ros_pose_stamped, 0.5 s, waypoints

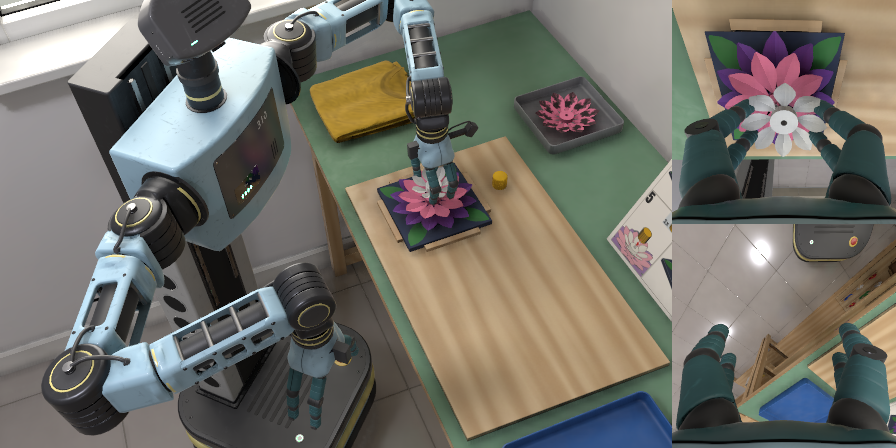R 381 -285 198, 0 0 -100, 0 100 0, 112, tips 19 -66 131, 19 66 131, -19 66 131, -19 -66 131. L 353 239 98, 1 -1 -100, 71 -71 1, 59, tips 19 38 131, 19 -37 132, -19 -38 131, -19 37 131. Base. Camera 756 -761 1250, -36 55 -76, 89 44 -10
right_pose: {position: {x: 0.3812, y: -0.2848, z: 0.1976}, orientation: {x: 0.000, y: -1.000, z: -0.001, w: 0.001}}
right_gripper: {position: 0.1117}
right_thumb: {thumb_x: 0.0186, thumb_y: -0.0658, thumb_z: 0.1312}
right_index: {index_x: 0.0186, index_y: 0.0657, index_z: 0.1312}
right_middle: {middle_x: -0.0186, middle_y: 0.0657, middle_z: 0.1312}
right_ring: {ring_x: -0.0186, ring_y: -0.0657, ring_z: 0.1312}
left_pose: {position: {x: 0.3527, y: 0.2386, z: 0.0978}, orientation: {x: 0.924, y: 0.383, z: 0.006, w: 0.005}}
left_gripper: {position: 0.0588}
left_thumb: {thumb_x: 0.0185, thumb_y: 0.0376, thumb_z: 0.1308}
left_index: {index_x: 0.0186, index_y: -0.0374, index_z: 0.1315}
left_middle: {middle_x: -0.0186, middle_y: -0.0379, middle_z: 0.1313}
left_ring: {ring_x: -0.0186, ring_y: 0.0372, ring_z: 0.1313}
base: {forward: 0.0000, left: 0.0000, turn_left: 0.000}

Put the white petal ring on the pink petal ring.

right_pose: {position: {x: 0.3821, y: -0.2851, z: 0.1972}, orientation: {x: 0.000, y: -1.000, z: -0.001, w: 0.000}}
left_pose: {position: {x: 0.3461, y: 0.2480, z: 0.0943}, orientation: {x: 0.924, y: 0.382, z: 0.002, w: 0.000}}
left_gripper: {position: 0.0440}
left_thumb: {thumb_x: 0.0185, thumb_y: 0.0318, thumb_z: 0.1308}
left_index: {index_x: 0.0186, index_y: -0.0264, index_z: 0.1304}
left_middle: {middle_x: -0.0186, middle_y: -0.0265, middle_z: 0.1302}
left_ring: {ring_x: -0.0186, ring_y: 0.0260, ring_z: 0.1302}
base: {forward: 0.0003, left: 0.0000, turn_left: 0.000}
